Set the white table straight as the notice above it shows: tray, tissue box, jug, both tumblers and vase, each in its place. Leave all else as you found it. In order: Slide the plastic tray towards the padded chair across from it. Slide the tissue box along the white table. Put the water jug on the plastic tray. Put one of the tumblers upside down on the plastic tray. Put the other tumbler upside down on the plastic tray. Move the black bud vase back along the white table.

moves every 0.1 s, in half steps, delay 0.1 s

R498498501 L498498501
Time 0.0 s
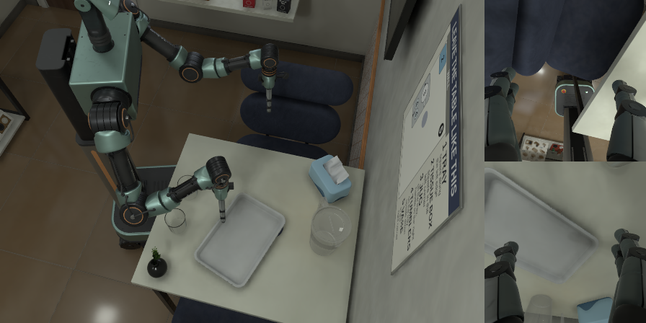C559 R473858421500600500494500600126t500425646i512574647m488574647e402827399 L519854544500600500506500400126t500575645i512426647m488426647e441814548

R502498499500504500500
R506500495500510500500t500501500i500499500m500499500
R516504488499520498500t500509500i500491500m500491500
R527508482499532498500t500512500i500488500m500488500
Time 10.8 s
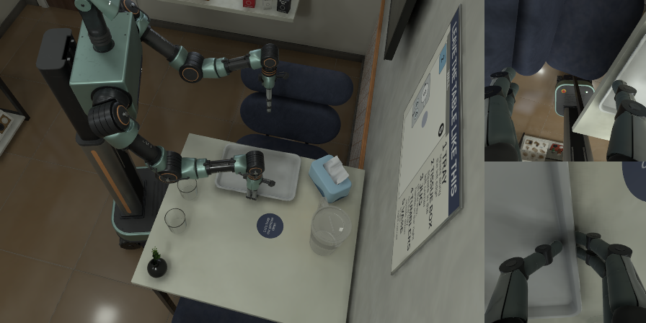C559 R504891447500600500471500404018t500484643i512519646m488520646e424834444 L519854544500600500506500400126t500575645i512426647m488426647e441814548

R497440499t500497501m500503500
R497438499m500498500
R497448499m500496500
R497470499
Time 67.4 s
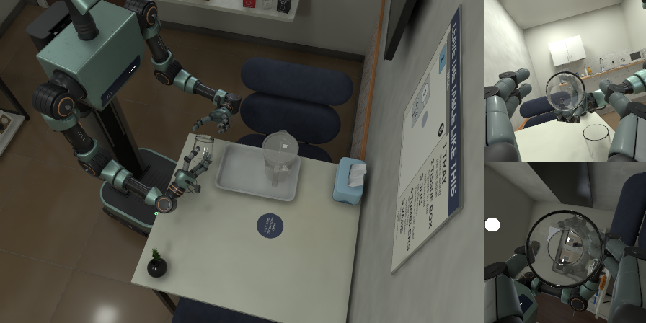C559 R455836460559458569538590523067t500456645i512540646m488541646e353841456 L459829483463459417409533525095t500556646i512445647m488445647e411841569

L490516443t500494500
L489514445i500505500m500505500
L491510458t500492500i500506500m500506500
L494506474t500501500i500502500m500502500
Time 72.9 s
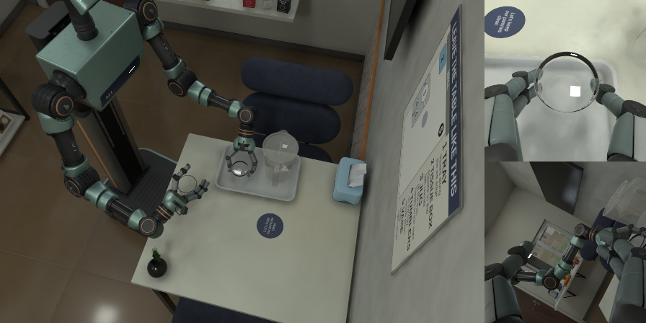C559 R451828431564475572550586486089t500447645i512552647m488552647e347835431 L490879466485571432402501522064t500542645i512462646m488460647e430832545

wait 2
L497504504t500480497i500515498m500516498
R499498503 Lt500501500i500501500m500501500
Lt500501500i500499500m500499500
Lt500502500i500497500m500497500
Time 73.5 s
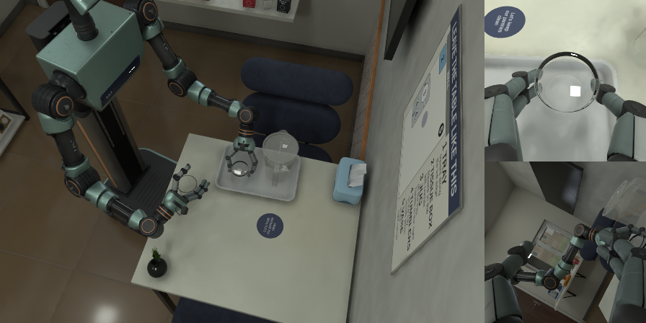C559 R451828431564475572550586486089t500447645i512552647m488552647e347835431 L490879466485571432402501522066t500544645i512462647m488460647e430832545

L497502504t500502500i500496500m500496500
R495500504498500501500t500497500i500503500m500503500 L497498504t500507500i500490500m500492500
R488502512488500499500t500495500i500505500m500505500 L498490505t500508500i500490500m500492500
R481506525475498499500t500495500 L500480509t500504500i500493500m500495500
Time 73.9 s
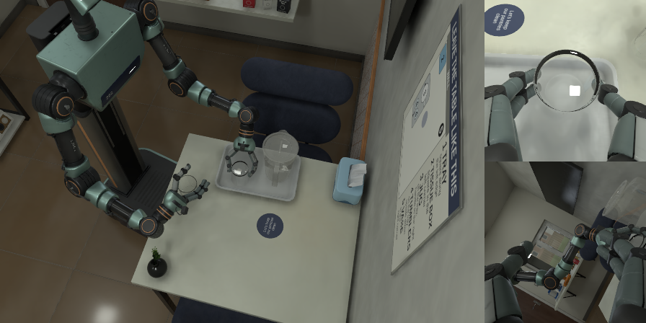C559 R451828431564475573549586486090t500446645i512553647m488553647e347835431 L490880466485572432402500522075t500547645i512457647m488455647e430832545

R471518541455496500500 L502460517
R466530552439494499500 L503442525
R468544549428494498500 L503434530
R475554541425494497500 L504438527
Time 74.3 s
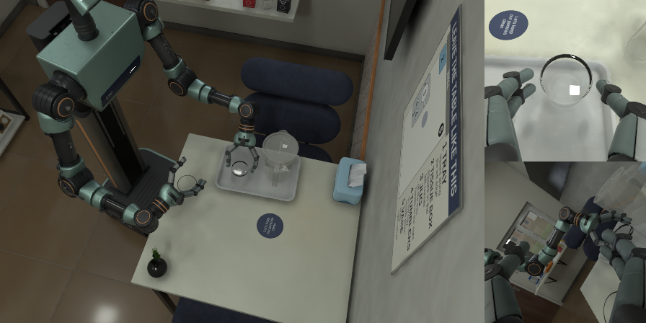C559 R446833439562497578551577462098t500441645i512557647m488557647e340836432 L490872469485572432402500522084t500552645i512450647m488450647e429833547

R480562528422496496500 L504454518
R481568516422496496500 L503474510
R474570506426496498500
R463570502427494500500
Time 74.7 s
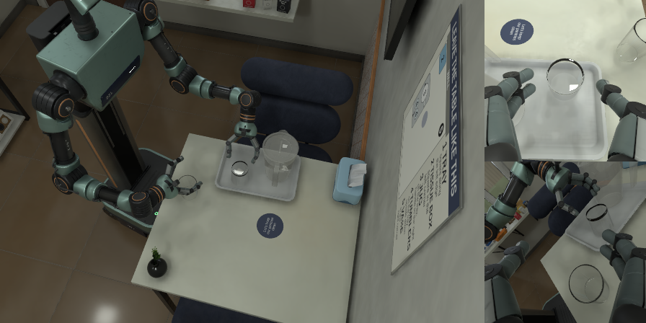C559 R441848445561542568555540426099t500441645i512557647m488557647e333837438 L491863473485572432402500522084t500552645i512450647m488450647e431833550

R455564500429494501500
R452552497439494503500
R463532498462496503500
R479516499479498503500 L498498501
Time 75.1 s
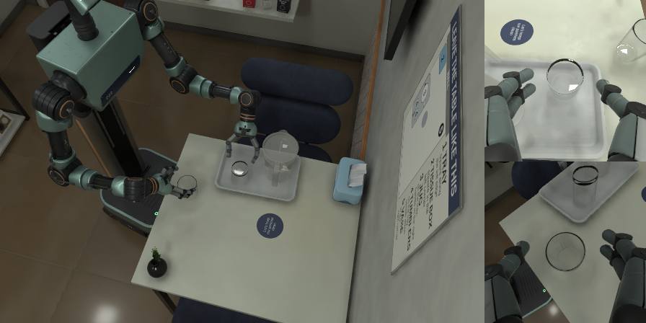C559 R433861444558567546557507418099t500441645i512557647m488557647e327838445 L491863473484572432402500522084t500552645i512450647m488450647e431833550

R491506500492498502500
hold
hold
hold
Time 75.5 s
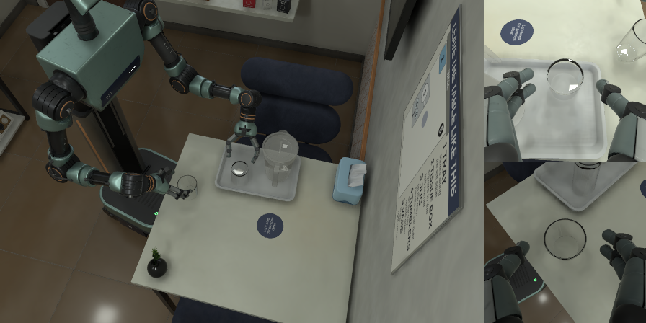C559 R431863443557572540559500419099t500441645i512557647m488557647e325838448 L491863473485572432402500522084t500552645i512450647m488450647e431833550

hold
R503508505
R506520508
R511534513
R514548515t500507500i500496500m500496500
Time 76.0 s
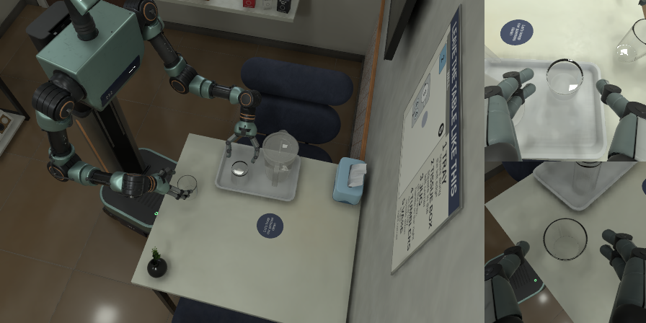C559 R432866444557572541559500419099t500441645i512557647m488557647e327839452 L491863473485572432402500522084t500552645i512450647m488450647e431833550

R515554517i500495500m500495500
R514550515i500495500
R512540512t500501500i500498500m500498500
R508530507t500513501i500490501m500490501
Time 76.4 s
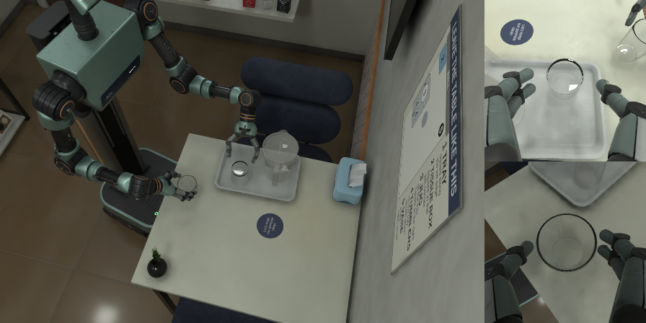C559 R435876447557572541559500419088t500448645i512553647m488553647e330841458 L491863473485572432402500522084t500552645i512450647m488450647e431833550

R504514505t500499500i500498500m500498500
R501504502t500512500i500487500m500488500
Rt500495499i500503499m500503499
R498500501
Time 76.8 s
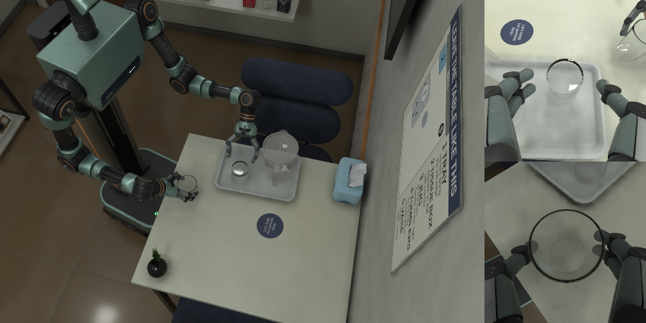C559 R436880448557572541558500419073t500455646i512545647m488546647e332841460 L491863473485572432402500522084t500552645i512450647m488450647e431833550

Rt500501500i500496500m500496500
Rt500519499i500481499m500482499
Rt500534494i500470496m500471496
Rt500503500i500497500m500497500
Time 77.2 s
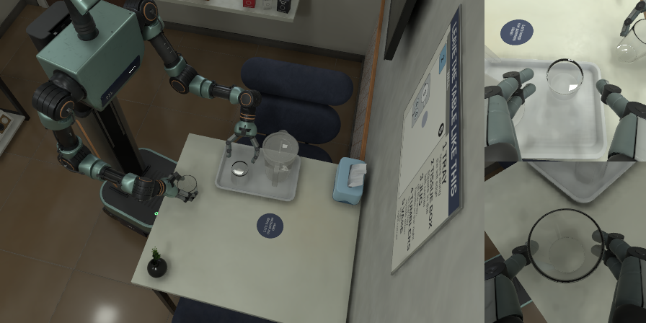C559 R436881448557572540558500419070t500456646i512542647m488543647e332841460 L491863473484572432402500522084t500552645i512450647m488450647e431833550

Rt500517498i500488499m500487499
Rt500531493i500477496m500477496
Rt500538490i500472494m500471495
Ri500472494
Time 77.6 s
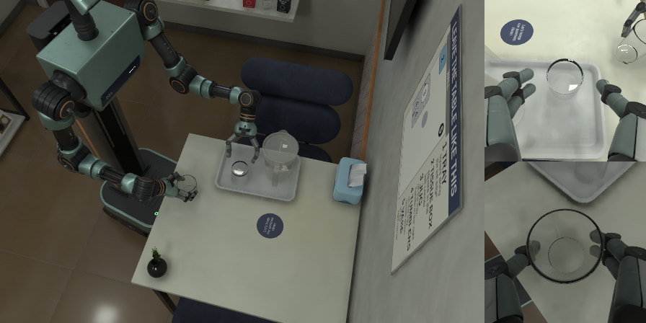C559 R436881448556572540558500419068t500457645i512541647m488543646e332841460 L491863473485572432402500522084t500552645i512450647m488450647e431833550

Rt500538489i500469493m500468493
hold
Rt500537490
R500496500
R500488500 L494494496497500504500
R499480503 L488486490494500510500t500503500i500497500m500497500
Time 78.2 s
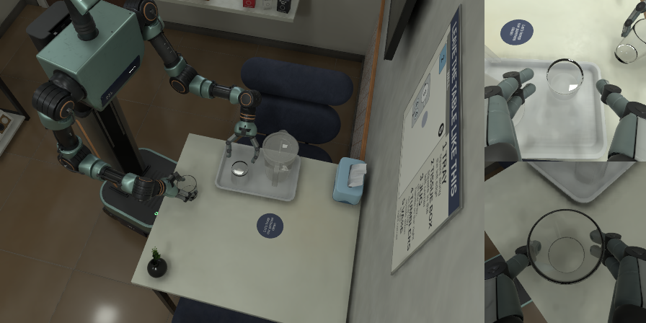C559 R436880448556572540558500419067t500458645i512541647m488543646e332841460 L491863473484571432402500522084t500552645i512450647m488450647e431833550

R503466505503496496500 L480476483489502519500t500505500i500495500m500494500
R506456513505490493500 L472466476485502528500i500495500
R518454523513480485500 L468456471480504536500
R526460534518470478500 L470446470477504540500
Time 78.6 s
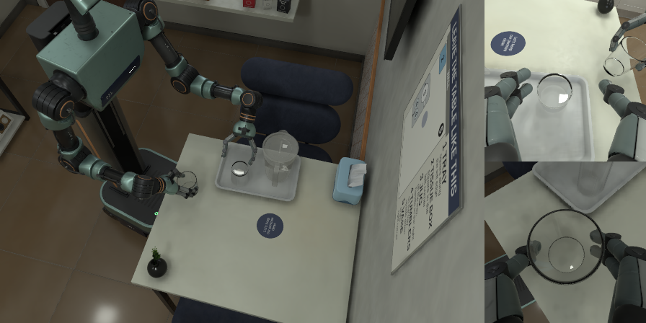C559 R437874450557569545562500422067t500458645i512541647m488543646e333841459 L486858468473562426404486524093t500556645i512446647m488445647e432832549

R535460539522462467500 L476440474478504542500
R537458540525460461500 L483438479478506542500
R539452534528462453500 L490432485478506542500
R537444526528468448500 L496432491478506542500
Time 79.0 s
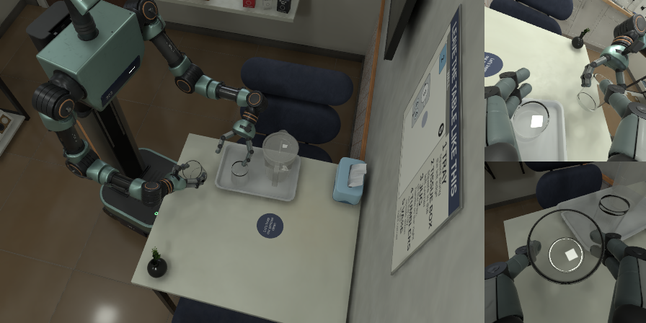C559 R445865458555545570580494441067t500458645i512541647m488543646e340841455 L482845463455539419413463531095t500556645i512445647m488445647e437829547

R535436516527474447500 L502434495479506544500
R534430506526480445500 L505440497481506543500
R533424495526486440500 L508444498484504544500
R531422485526494440500 L511454499486504545500
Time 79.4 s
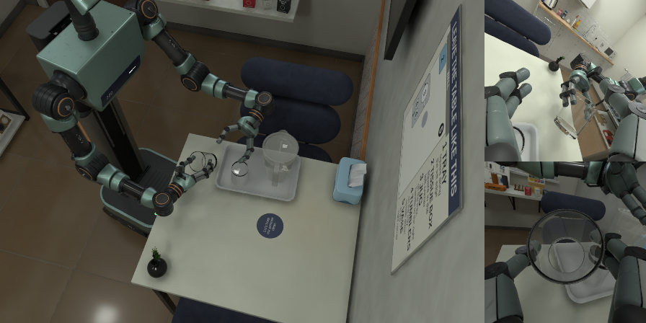C559 R453851461552508585583471452067t500458645i512541647m488543646e351840450 L482831461444511418429443541095t500556645i512445647m488445647e444825546

R527420473528500439500 L511462499489506546500
R525420465528506439500 L511472499489506546500
R524424457528512444500 L507482496492504544500
R520430455525516447500 L505490496494504543500
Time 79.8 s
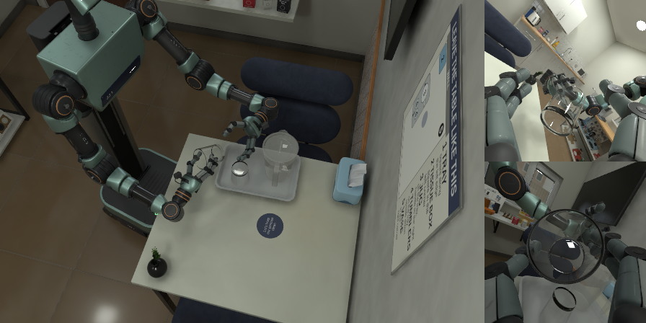C559 R459834455548470582565449443067t500458645i512541647m488543646e361838446 L485824461441485420453426548095t500556645i512445647m488445647e449820544

R514442460521516456500 L501496497497504535500
R509456469515512468500 L499498498497502526500
R505474482509508482500 L497500499498500514500
R501486493
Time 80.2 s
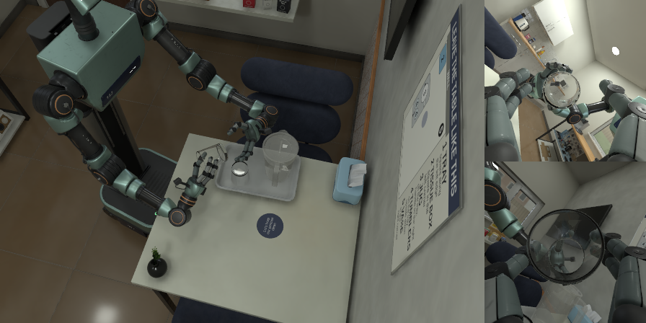C559 R462823446544446572543442431067t500458645i512541647m488543646e368835443 L486823460445470422472419551095t500556645i512445647m488445647e450817541

R498494501
R497496504502500499500
hold
hold
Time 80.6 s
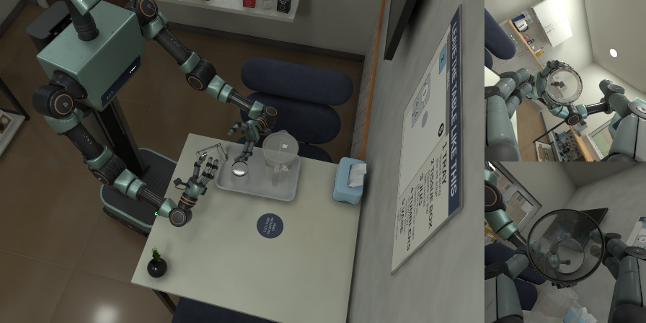C559 R462822446544445571541443429067t500458645i512541647m488543646e369835443 L486823460445469422472419551095t500556645i512445647m488445647e450817541

R498496501
hold
R496496502499500498500 L495496503
R496496502
L495496503
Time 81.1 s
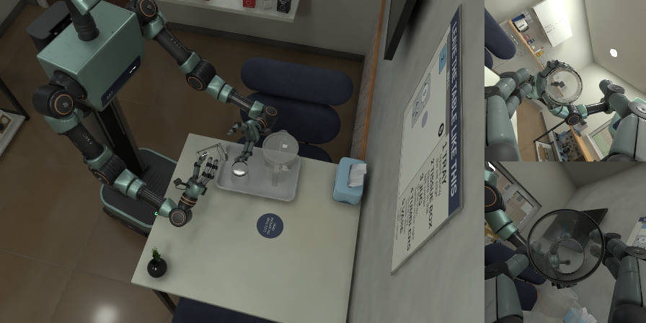C559 R462822446544445571541442429067t500458645i512541647m488543646e369835443 L486823460445470422472419551095t500556645i512445647m488445647e450817541

hold
hold
hold
L488498497
R496496502 L476498492499502503500
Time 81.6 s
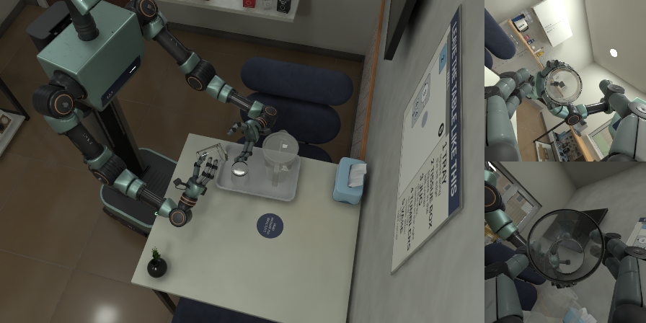C559 R462822446544445571541442430067t500458645i512541647m488543646e369835443 L486823460445470422472419551095t500556645i512445647m488445647e450818541

L461496484
L448494476t500494500i500504500m500504500
L444496472
L447496473i500505500m500505500
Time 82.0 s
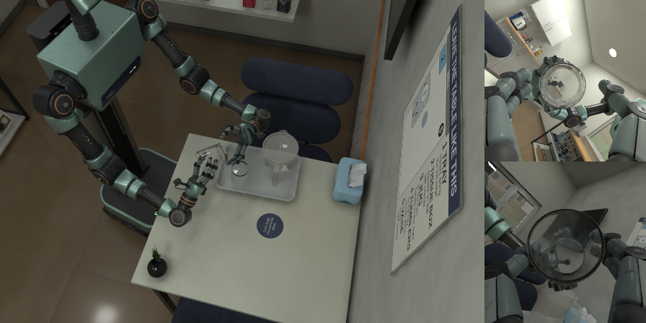C559 R462822446544445571541442430067t500458645i512541647m488543646e369835443 L477823455445469423474418552090t500554645i512446647m488446647e443823540

L459496480t500497500i500502500m500502500
L471498487t500486500i500510500m500510500
L484498494t500501500i500502500m500502500
Lt500489500i500512500m500512500
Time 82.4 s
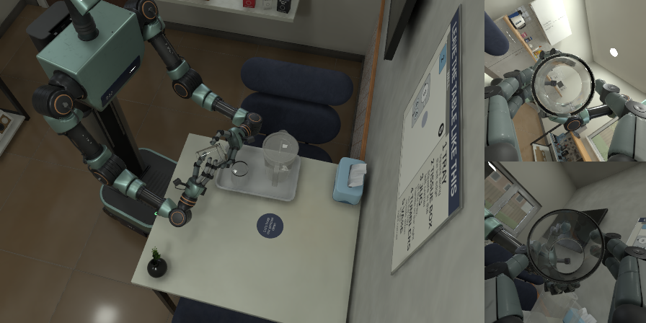C559 R462822446544445571541442430067t500458645i512541647m488543646e369835443 L470822451445469422474418552074t500544645i512453647m488453647e436827538

Lt500507500i500497500m500497500
Lt500501500i500503500m500499500
Lt500496500i500499500
Lt500489500i500500499
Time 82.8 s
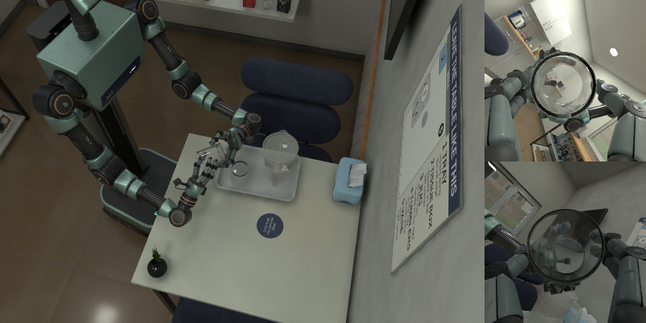C559 R462822446544445571541442430067t500458645i512541647m488543646e369835443 L470822451445469423474418552074t500545646i512455647m488453647e435827538

Lt500495500i500505500m500506500
Lt500483497i500518498m500518498
L499498503t500470491i500529495m500529495
Lt500465489i500530494m500529495
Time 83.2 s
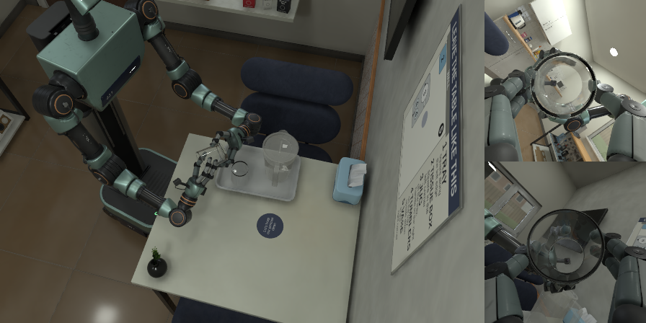C559 R462822446544445571541442430067t500458645i512541647m488543646e369835443 L470822451445469423474419552065t500539645i512459646m488457646e435827538

Lt500463488i500531493m500531494
hold
R498496501 Lm500532494
hold
Rt500528494i500476495m500476496
R496498500t500510499i500492499m500492499
Rt500499500i500501500m500501500 L500498504
R496498500500500500500t500498500i500502500m500502500
Rt500498500i500503500m500503500
Rt500497500i500504500m500504500
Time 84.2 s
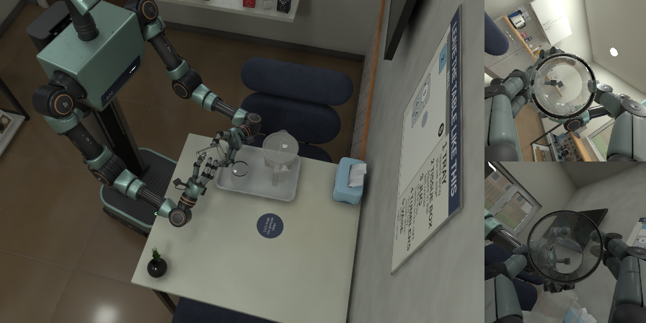C559 R461822445544445571541442430073t500454645i512543647m488545646e369835443 L470823451445469422474418552064t500539645i512459646m488457646e435827538

R496498500t500492500i500509500m500508500
R488498497t500491500m500506500
R478498491t500495500i500505500
R459496480t500499500 L505496506
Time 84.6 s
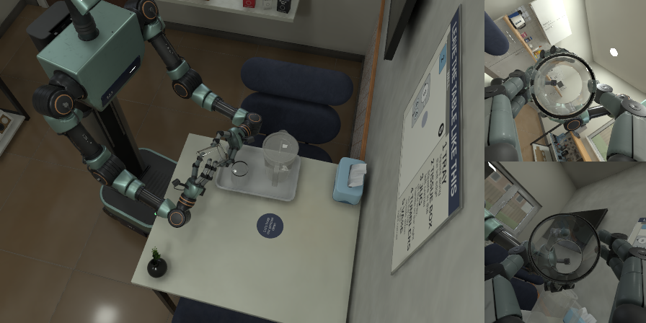C559 R459822444544445571541442430089t500446645i512551647m488552647e367835442 L470823451445469422474418552064t500539645i512459646m488456646e435827539

R447496473 L514498515501500497500
R450496475 L522506531506502484500
R465496484 L526516545512506470500
R483496493 L529528564518510455500
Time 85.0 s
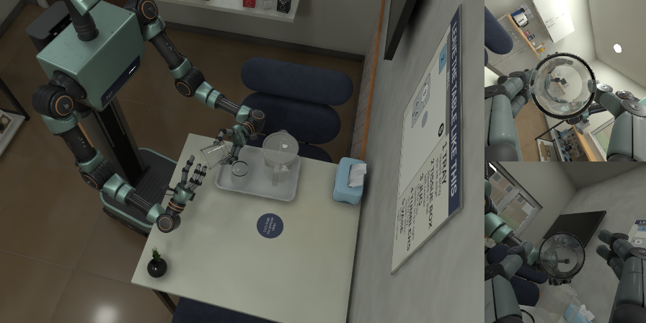C559 R451822439544445571541442430088t500446645i512552647m488552646e360837440 L474824455442475422468419550064t500539645i512459646m488457646e438826540

L528536575523512447500
L527542583525512441500
L526546585526512440500
L526552585527510438500
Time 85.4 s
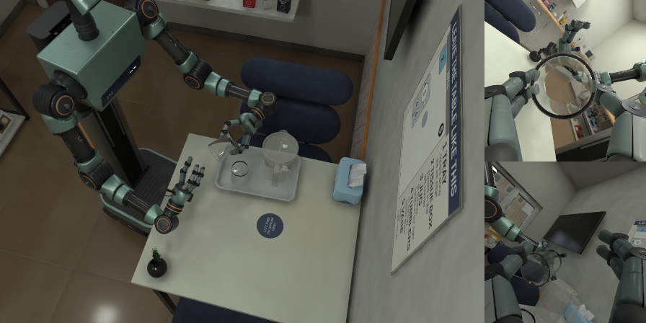C559 R450822439544445571541442430088t500446645i512552647m488552646e358837439 L480834471434512426442429540064t500539645i512459646m488457646e446824548

L526556581526508440500
L526562572526506440500
L524570564526506440500
L523576547526502439500
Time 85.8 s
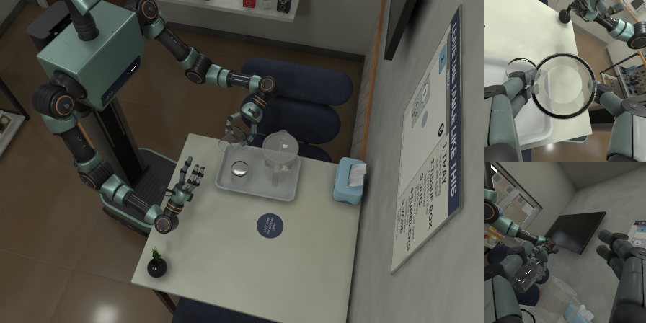C559 R450822439544445571541442430088t500446645i512552647m488552646e358837439 L486848487445554436417454532064t500539645i512459646m488457646e447825557

L523580529525498441500
L520582510522496445500
L520578495517494452500
L515568486513492463500
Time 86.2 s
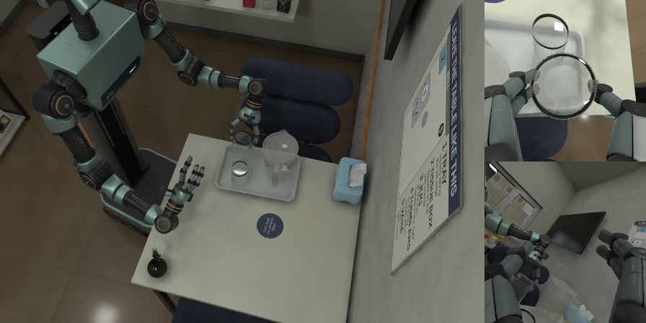C559 R450822439544445571541442430088t500446645i512552647m488552646e358837439 L492866493473581447405486526064t500539645i512459646m488457646e438831559

L511552486508492476500
L505540488505496487500
L500532496502498495500
L497520499
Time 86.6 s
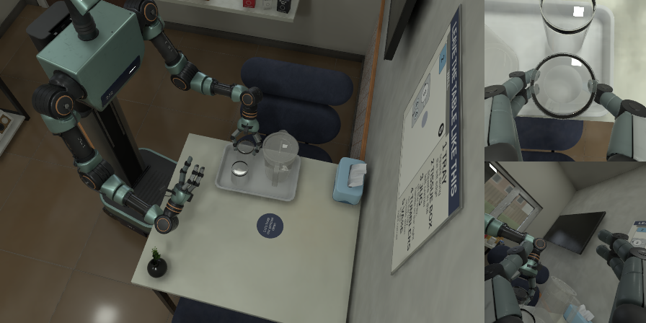C559 R450822439544445571541442429088t500446645i512552647m488552646e358837439 L495878490488586451402499522064t500539645i512459646m488457646e431834555

L498510501
L498502501
hold
L499500503
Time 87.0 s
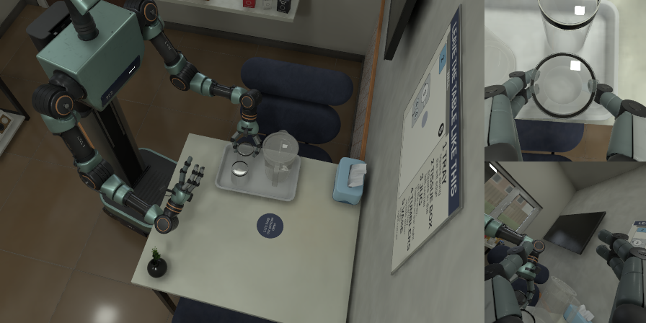C559 R450822439544445571541442430088t500446645i512552647m488552646e358837439 L494880490489586451402500522064t500539645i512459646m488457646e430834555

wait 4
R499500503
hold
hold
hold
L499498503t500481496i500516498m500516498
R496498502 Lt500501500i500501500m500500501
Lt500501500i500499500m500499500
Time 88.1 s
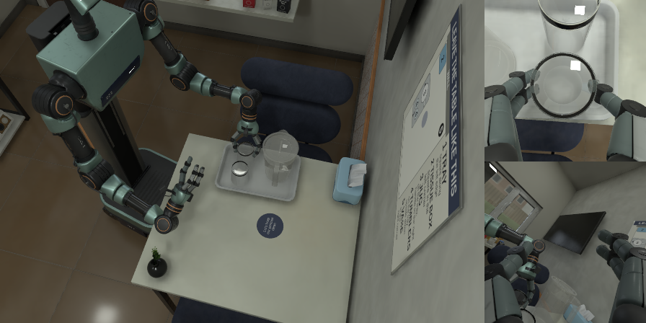C559 R450822439544445571541442429088t500446645i512552647m488552646e359837439 L495880490489587451402500521065t500540645i512458646m488456646e430834555

Lt500502500i500497500m500497500
Lt500502500i500496500m500496500
R496500502498500501500t500497500i500504499m500504500 L499496503t500509500i500492500m500492500
R488502503489500505500t500495500i500506499m500506500 L499488503t500510500m500494500
R475504508478502509500i500505500m500505500 L500478504t500507500i500497500m500498500
